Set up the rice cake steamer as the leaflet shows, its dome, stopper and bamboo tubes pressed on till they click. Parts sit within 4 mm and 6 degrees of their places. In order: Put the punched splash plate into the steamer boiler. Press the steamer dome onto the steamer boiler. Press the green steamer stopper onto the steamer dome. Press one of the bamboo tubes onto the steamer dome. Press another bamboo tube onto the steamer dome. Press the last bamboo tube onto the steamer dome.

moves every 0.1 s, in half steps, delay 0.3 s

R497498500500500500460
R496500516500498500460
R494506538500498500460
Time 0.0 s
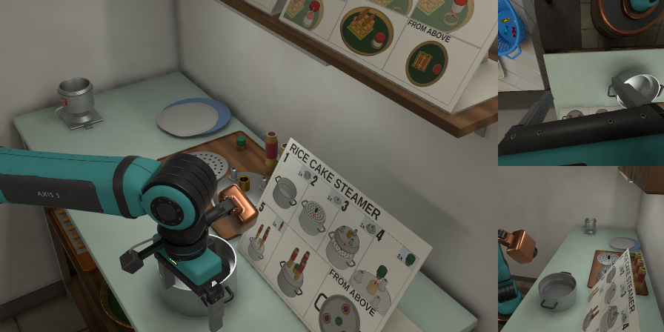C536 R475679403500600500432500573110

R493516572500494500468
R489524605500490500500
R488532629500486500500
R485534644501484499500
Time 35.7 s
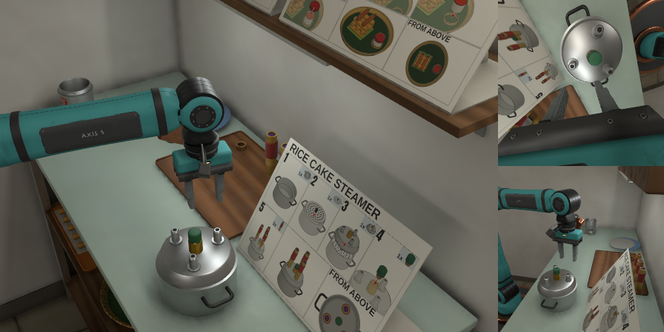C536 R476690484500600500406500465050

R556512644501494498500
R556514642501492498500
R556514644
R555514644502492501500
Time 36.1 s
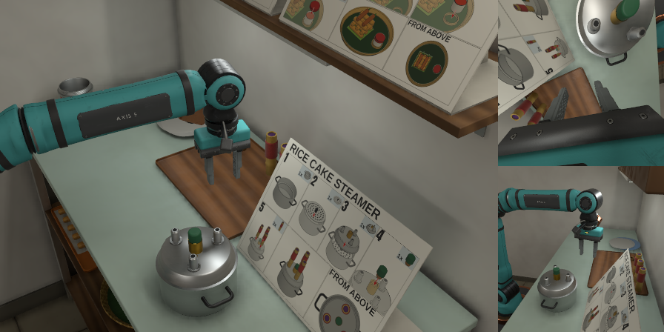C536 R485691506499600500407499463050

R556514643502494501500
R555516644502494501500
R556516644501494498500
R556518642
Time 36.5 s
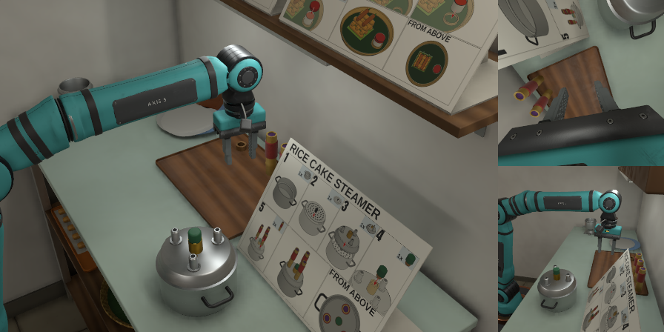C536 R494693528500600499408500460050

R556520641
R552524633
R547526620
R536526597
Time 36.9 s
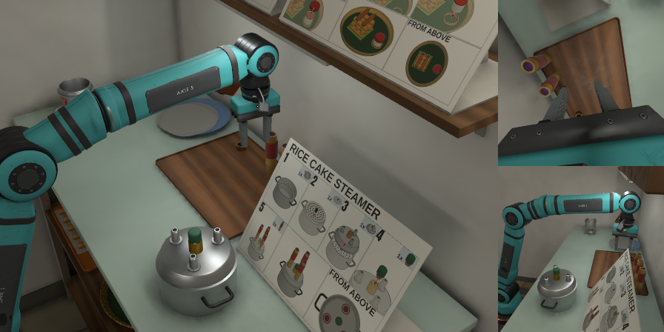C536 R503696550500600499410499457050

R525524567
R513518542
R506510520
hold
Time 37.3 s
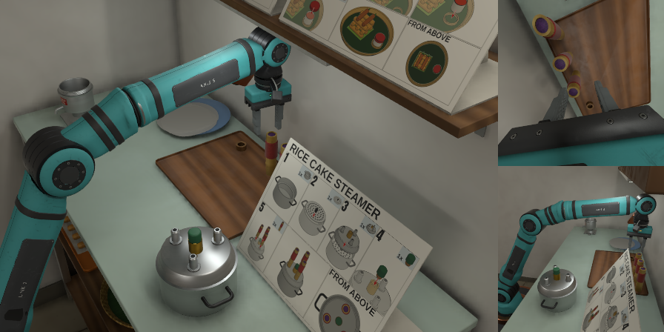C536 R511700569500600499410500457050

hold
hold
R500520500
R500538500
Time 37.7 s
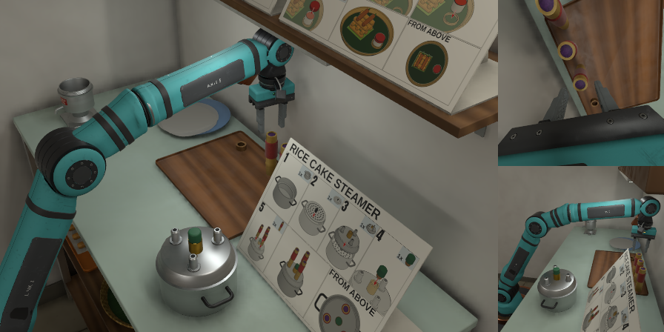C536 R513702574500600500410500457050

R500550500
R498546499
R496530498
hold
